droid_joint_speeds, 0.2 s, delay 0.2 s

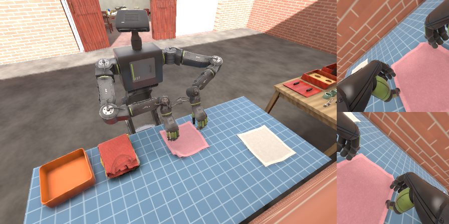R joints 69 14 -87 102 33 -91 87, 468 31 864, 0 0 -100, 100 -1 0, 34, tips 15 22 124, 21 71 125, 4 72 125, -12 72 122, -28 73 109. L joints 81 56 -101 120 40 -66 78, 466 202 867, -1 0 -100, -100 0 1, 34, tips 15 -22 124, 21 -72 125, 4 -71 125, -13 -72 122, -28 -74 109. Torso joints 407. Base. Camera 990 -262 1607, -66 33 -68, 44 90 0

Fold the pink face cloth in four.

[-0.17, 0.00, -0.10, -0.16, -0.19, 0.19, 0.01, 0.72, 0.000, 0.002, 0.000, 0.000, -0.005, 0.000, 0.000, -0.005, 0.000, 0.000, 0.000, 0.000, 0.000, 0.000, 0.000, -0.24, -0.12, -0.06, -0.19, -0.30, 0.14, 0.08, 0.71, 0.000, -0.003, 0.000, 0.000, 0.005, 0.000, 0.000, 0.005, 0.000, 0.000, 0.000, 0.000, 0.000, 0.000, 0.000, 0.000, 0.000, 0.000, 0.00]
